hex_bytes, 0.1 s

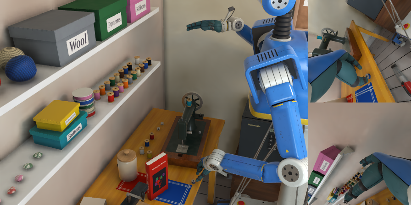R 205 482 1619, -59 -7 -81, -81 12 58, 96, tips 15 -12 123, 21 106 124, 4 106 125. L 169 1062 1193, -45 89 5, -12 0 -99, 18, tips 15 -24 125, 15 -69 125, 6 -43 74. Camera 1761, -2 49 87, 100 3 0

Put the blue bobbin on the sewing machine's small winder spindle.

8008008008008008000008008008008008008008008008007FF7FC863800800800D0F800800800800800800800800800
